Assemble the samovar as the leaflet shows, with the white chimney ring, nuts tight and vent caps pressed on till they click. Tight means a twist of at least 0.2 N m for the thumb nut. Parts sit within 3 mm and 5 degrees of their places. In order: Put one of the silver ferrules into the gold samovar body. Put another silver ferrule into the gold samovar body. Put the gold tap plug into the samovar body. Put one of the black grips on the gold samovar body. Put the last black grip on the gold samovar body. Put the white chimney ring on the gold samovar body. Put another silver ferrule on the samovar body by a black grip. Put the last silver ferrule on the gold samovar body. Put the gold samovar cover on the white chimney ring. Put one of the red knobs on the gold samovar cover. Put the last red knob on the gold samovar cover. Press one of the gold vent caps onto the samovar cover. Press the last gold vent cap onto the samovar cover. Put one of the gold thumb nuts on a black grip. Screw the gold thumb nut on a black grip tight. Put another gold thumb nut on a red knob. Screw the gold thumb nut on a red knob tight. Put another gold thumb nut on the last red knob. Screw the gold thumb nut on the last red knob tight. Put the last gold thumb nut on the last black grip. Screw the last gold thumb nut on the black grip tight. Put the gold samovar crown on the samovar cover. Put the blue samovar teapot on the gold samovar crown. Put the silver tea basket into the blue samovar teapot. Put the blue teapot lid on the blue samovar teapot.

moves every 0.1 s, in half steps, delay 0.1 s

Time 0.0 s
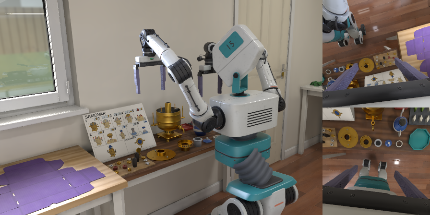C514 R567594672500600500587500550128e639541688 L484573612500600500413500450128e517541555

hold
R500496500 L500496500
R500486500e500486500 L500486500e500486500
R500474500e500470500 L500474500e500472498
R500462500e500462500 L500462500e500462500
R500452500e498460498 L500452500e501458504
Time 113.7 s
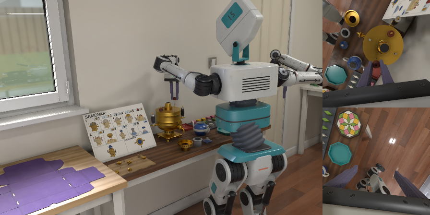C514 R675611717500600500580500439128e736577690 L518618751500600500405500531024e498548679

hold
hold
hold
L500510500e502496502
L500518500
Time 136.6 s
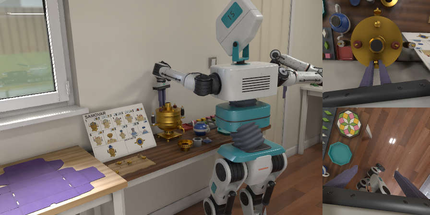C514 R675611717500600500580500439128e736577689 L496630755500600500431500427017e496556680

hold
L500506500
L500512500
L500514500
L500516500
L500520500
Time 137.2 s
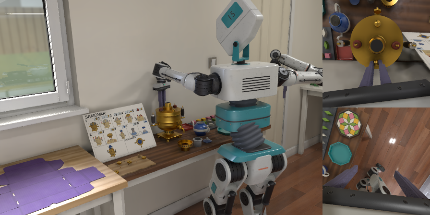C514 R675611717500600500580501439128e736577689 L496631755500600500431500427017e496557680

L500522500
hold
hold
L500516500
L500510500
L500504500
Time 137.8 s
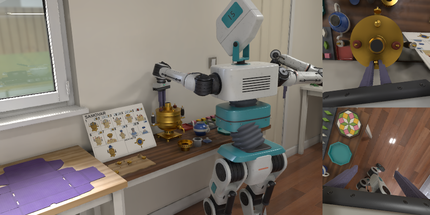C514 R675611717500600500580501439128e736577689 L496631755500600500431500427017e496557680

L500500500
hold
L500498500
hold
hold
L500498500500500500519
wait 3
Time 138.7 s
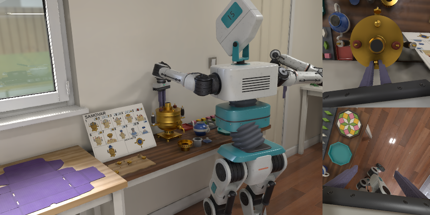C514 R675611717500600500580500439128e736577689 L496631755500600500431500427017e496557680

hold
hold
L499484496500498500500e500488498
L496452488500494500500e497470490
L491436467500492500500e481458468
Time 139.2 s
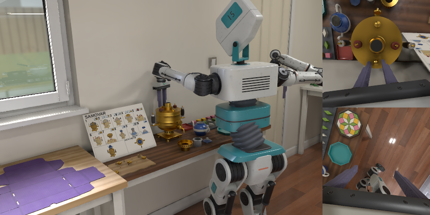C514 R675611717500600500580500439128e736577689 L496626754500600500433500426036e496553678

L482444434500490500500
L474466409500488498500
L471488399498488498500
L470504397498488500500
L471516399498488500500
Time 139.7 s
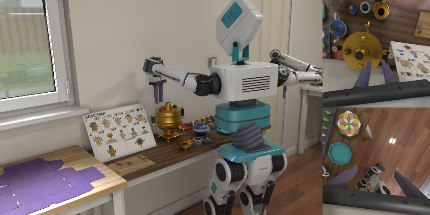C514 R675611717500600500580500439128e736577689 L489618730499600501441500419036e481548655

L471524399498490498500e463512404
L471530399498490498500
L471534401498490500500
L473538401498490500500
L473540403498492498500
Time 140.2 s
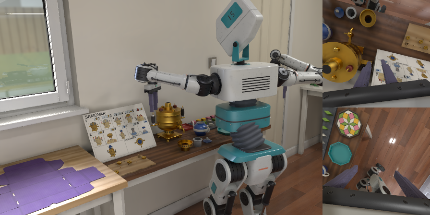C514 R675611717500600500580500439128e736577689 L482625705499600501449500414036e474553633

L471540403498492498500
L471542405498492500500
L473544405500492500500
L474546407500492500500
L474546407498490500500
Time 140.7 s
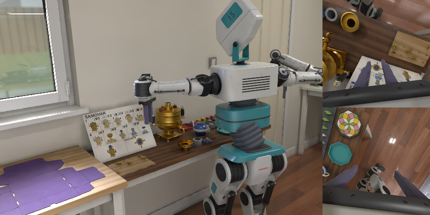C514 R675611717500600500580501439128e736577689 L473638676500600501457501410036e475571600

L474548409498490500500
L475556413498492500500e542554427
L478566422498490500500
L482576438498488500500
L487576455498490500500
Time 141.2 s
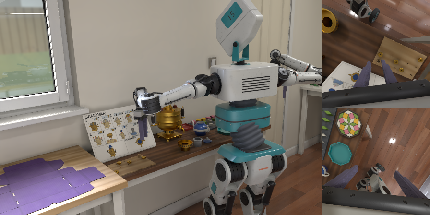C514 R675611717500600500580501439128e736577689 L468653655500600500465500406036e484582583

L493562479500494500500
L497540494e496488503
L500518500500498502500e495486505
hold
L500498500
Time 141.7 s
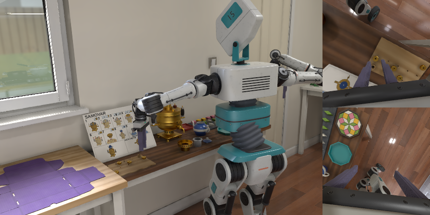C514 R675611717500600500580500439128e736577689 L466665651500600500469500405036e486581580

hold
L502510500
L502532502e488482514
L502546502e483476521
L502546502e482476525
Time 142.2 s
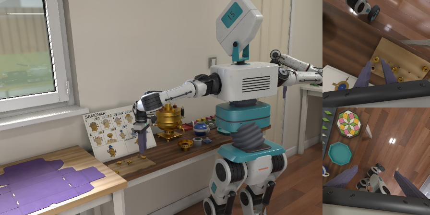C514 R675611717500600500580500439128e736577689 L467671651500600500469500405036e484578583

L502542502500500500500e483478523
L502538502e484486527
L500526500e489492520
L500512500
hold
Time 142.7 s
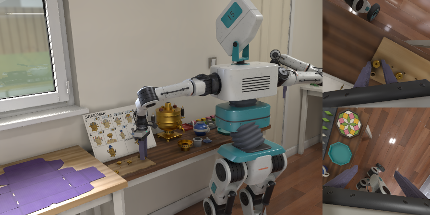C514 R675611717500600500580500439128e736577689 L467679651500600500469500405036e481574588

hold
L500498500500500500464
hold
hold
hold
hold
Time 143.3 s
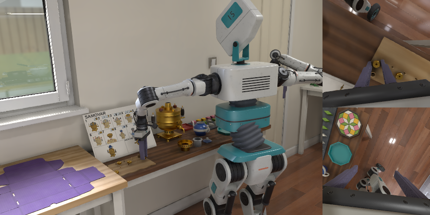C514 R675611717500600500580500439128e736577689 L467679651500600500469500405024e481574588

hold
L500496502500498500500
L501478506500490500500
L502456514500480500500
L507440533500472500500
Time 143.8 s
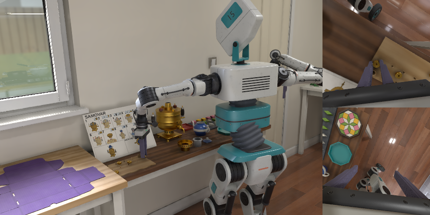C514 R675611717500600500580500439128e736577689 L467676652500600500474500403023e481574587

L510432555500466500500
L513430573500468500500
L516432580500472498500
L517434582500472498500
L515436585500468500500
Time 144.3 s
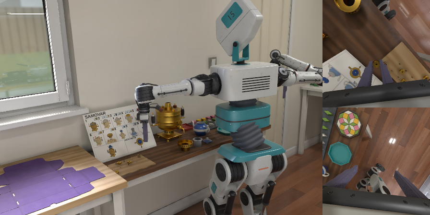C514 R675611717500600500580500439128e736577689 L471657670500600500503500400023e477572595

L515436587500466500500
L517438584500466500500
L517438584500466500500
L515436585502466500500
L515436585502468502500
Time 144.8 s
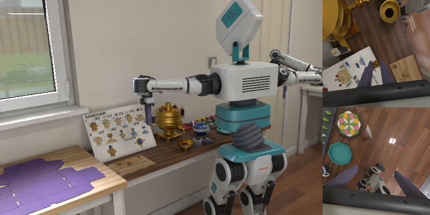C514 R675611717500600500580500439128e736577689 L475637696500600500539500408023e472565621

L515438585500468502500
L515442587500468500500
L517448584502470500500e517468584
L515466571502468500500e518472564
L510488551502466502500
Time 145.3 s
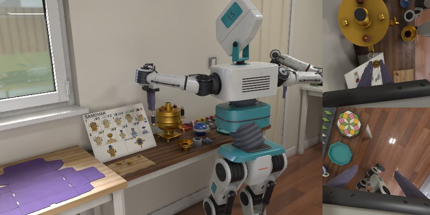C514 R675611717500600500580500439128e736577689 L480623719501600500565499424023e475556644

L505512530500474502500
L500526512500484500500
L498520502502492500500
hold
hold
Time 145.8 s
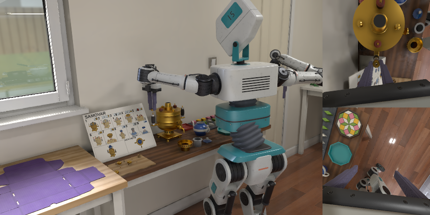C514 R675611717500600500580500439128e736577689 L480626722500600500575500434023e476557647

hold
L500508500
L500516500
L500520500
L500520500
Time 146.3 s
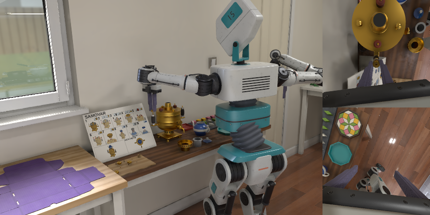C514 R675611717500600500580500439128e736577689 L480629723500600500575500434023e476558647

L500518500
L500512500
L500506500
hold
hold
L500504500500544500500
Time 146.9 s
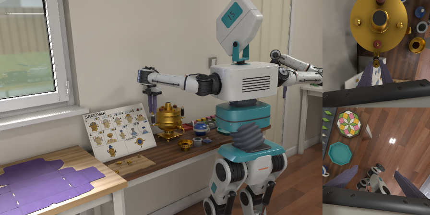C514 R675611717500600500580501439128e736577689 L481631722500600500575500434023e476559648

L500504500500590500500
L500504500500606500500e500500500
L498504500500608500500
L498504500500608500500
L498504500500606500500
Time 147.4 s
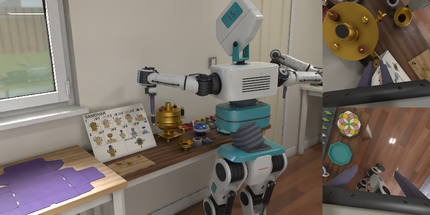C514 R675611717500600500580501439128e736577689 L481631722500600500501500400023e476560648

L498504500500606500500e500500500
L498504500500606500500
L500504500500608500500
L500504500500608500500
L500504500500606500500e500502500
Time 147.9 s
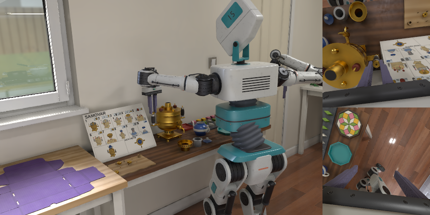C514 R675611717500600500580500439128e736577689 L481631722500600500415500447023e476561648

L500504500500606500500
L500504500500608500500
L500502500500608500500e500500500
L500502500500608500500
L500502500500608500500
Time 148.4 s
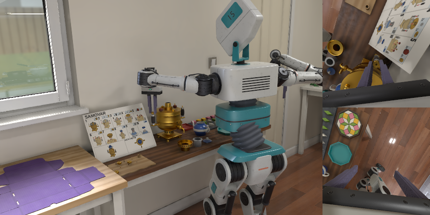C514 R675611717500600500580500439128e736577689 L480631722500600500415500553023e475562648

L500502500500606500500e500502500
L500502500500606500500
L500502500500606500500
L500502500500606500500e500498500
L500502500500606500500
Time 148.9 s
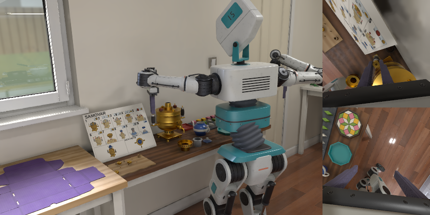C514 R675611717500600500580501439128e736577690 L480632722500600500501500600023e475562648

L500502500500606500500
L500502500500604500500
L500502500500604500500e500498500
L500502500500606500500
L500500500500600500500
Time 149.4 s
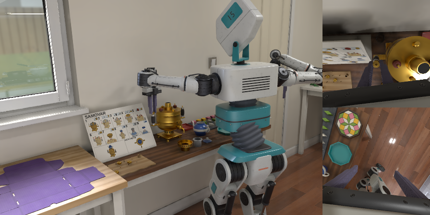C514 R675611717500600500580500439128e736577689 L480632722500600500585500552023e475563647

L500500500500562500500
hold
hold
hold
L500500500500500500511
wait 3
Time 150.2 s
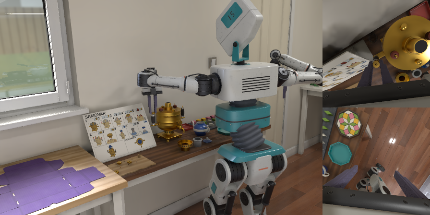C514 R675611717500600500580500439128e736577689 L480632722500600500596500527023e475563647

hold
hold
L500500500500476500500
L500500500500434500500
L500500500500408500500e500496502
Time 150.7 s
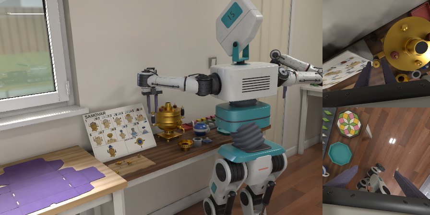C514 R675611717500600500580500439128e736577690 L481632722500600500594500534034e475563647

L500500500500400500500
L500500500500398500500
L500502500500398500500e502492500
Re498498502 L500500500500398500500
L500498500500398500500
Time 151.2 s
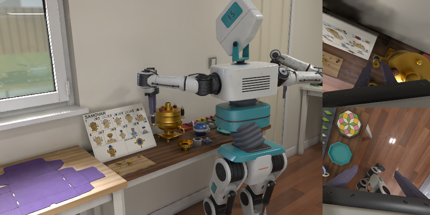C514 R675611717500600500580500439128e736577690 L480632722500600500518500598034e476562647

L500500500500398500500
L500502500500398500500
L500500500500398500500
L500500500500398500500
L500500500500398500500e500498500
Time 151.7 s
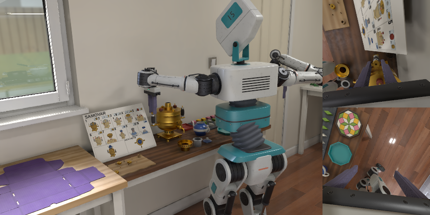C514 R675611717500600500580500439128e736577689 L481632723500600500436500577034e475562648

L500500500500398500500
L500500500500398500500e502492500
L500502500500398500500
L500498500500398500500
L500498500500398498500
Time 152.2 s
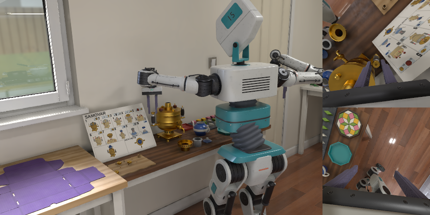C514 R675611717500600500580500439128e736577690 L480632723499600500402499479034e476561648

L500500500500398500500e500494500
L500500500500398500500
L500500500500398500500
L500502500500398500500e500498498
L500500500500400500500
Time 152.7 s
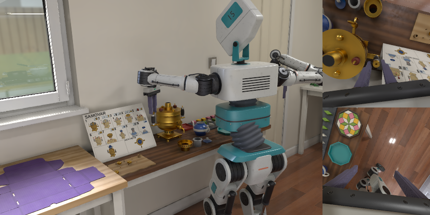C514 R675611717500600500580500439128e736577689 L480632722500600500463500407034e476560648

L500500500500400500500
L500500500500398500500e502492498
L500500500500398500500
L500498500500398500500
L500500500500398500500
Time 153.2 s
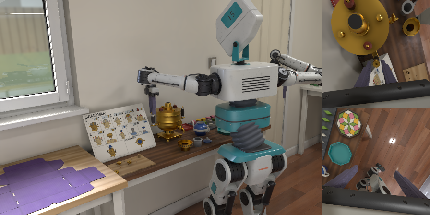C514 R675611717500600500580500439128e736577689 L480632722500600499556499417034e476559648

L500502500500422500500
L500500500500462500500
hold
hold
hold
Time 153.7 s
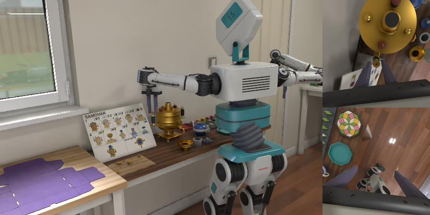C514 R675611717500600500580500439128e736577689 L480632722500600499587499452034e476560648

L500500500500502502466
hold
L500500500500500500500
hold
hold
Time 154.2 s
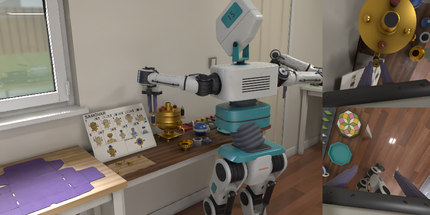C514 R675611717500600500580500439128e736577689 L480632722500600499587500451024e476560648

hold
L500500500500524500500e500496498
L500500500500564500500
L500502500500592500500
L500502500500602498500e500502498
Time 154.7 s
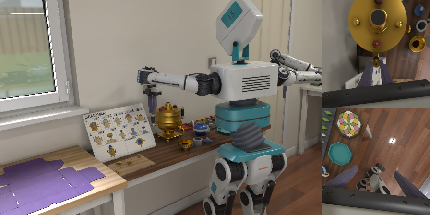C514 R675611717500600500580500439128e736577689 L480632722500600500567500426023e476559648

L500502500500602498500
L500502500500602500500
L500502500500602500500e500502500
L500502500500602500500
L500502500500602500500
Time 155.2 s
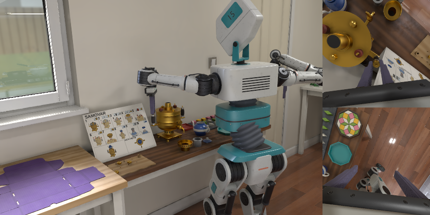C514 R675611717500600500580500439128e736577689 L480632722500600500466500406023e476561648

L500502500500602500500e500500500
L500502500500602500500
L500502500500602500500
L500502500500602500500
L500502500500602500500e500500502
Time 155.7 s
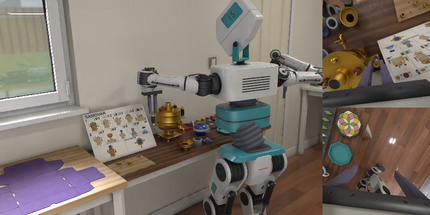C514 R675611717500600500580500439128e736577689 L480632722500600500406500467023e476561647

L500502500500602500500
L500502500500602500500
L500502500500602500500
L500502500500602500500e500498502
L500502500500602500500
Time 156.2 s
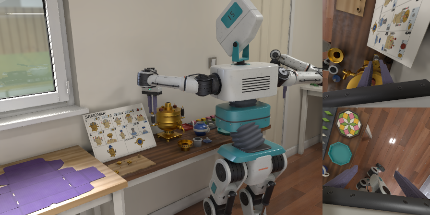C514 R675611717500600500580500439128e736577689 L481632722500600500420500560023e475563647

L500502500500602500500
L500502500500602500500
L500502500500602500500e500500502
L500502500500602500500
L500502500500602500500
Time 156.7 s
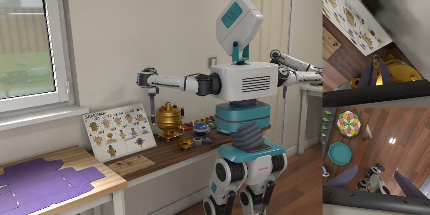C514 R675611717500600500580500439128e736577689 L481632722500600500505500600023e475563647

L500502500500602500500e500500500
L500502500500602500500
L500502500500602500500
L500502500500602500500
L500502500500580500500e500500502
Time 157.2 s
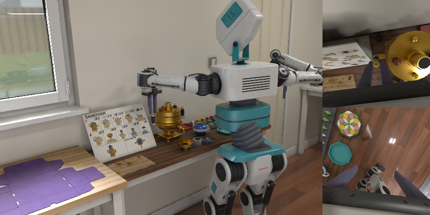C514 R675611717500600500580500439128e736577689 L481632722500600500586500551023e475563647

L500502500500538500500
hold
hold
L500502500500498500511
hold
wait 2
